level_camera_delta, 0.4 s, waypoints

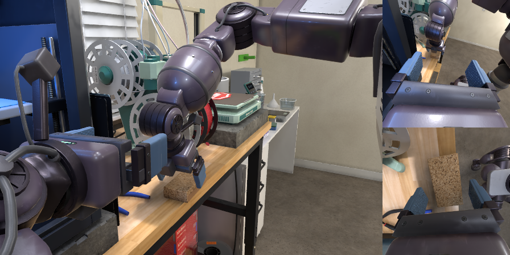R -27 302 631, 20 88 42, 91 0 -42, 90. L -88 123 339, 34 7 94, 94 -1 -34, 94. Camera 1270, 0 28 96, 100 1 0

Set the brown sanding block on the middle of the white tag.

R503522505 L500500500
